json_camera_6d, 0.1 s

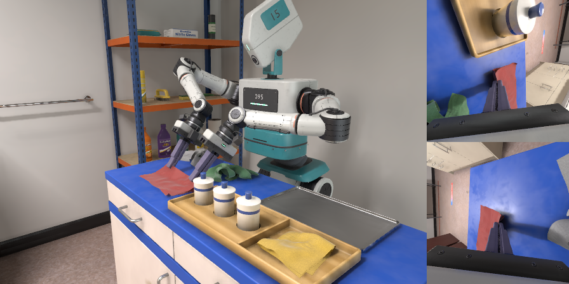R -163 91 1196, -47 87 -13, 67 45 59, 2. L -66 124 1059, -60 80 5, -67 -46 -58, 2. Base. Camera 404, -1 -97 -24
{"right": {"position": [-0.163, 0.091, 1.196], "rotation": [-0.571, -0.189, 0.799, 0.672, 0.452, 0.587], "gripper": 0.002}, "left": {"position": [-0.066, 0.124, 1.059], "rotation": [0.443, 0.383, -0.810, -0.670, -0.459, -0.583], "gripper": 0.002}, "base": [0.000, 0.000, 0.000]}

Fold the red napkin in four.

{"right": {"position": [-0.155, 0.096, 1.202], "rotation": [-0.571, -0.185, 0.800, 0.662, 0.473, 0.581], "gripper": 0.000}, "left": {"position": [-0.058, 0.130, 1.066], "rotation": [0.442, 0.379, -0.813, -0.665, -0.470, -0.581], "gripper": 0.000}, "base": [0.000, 0.000, 0.000]}
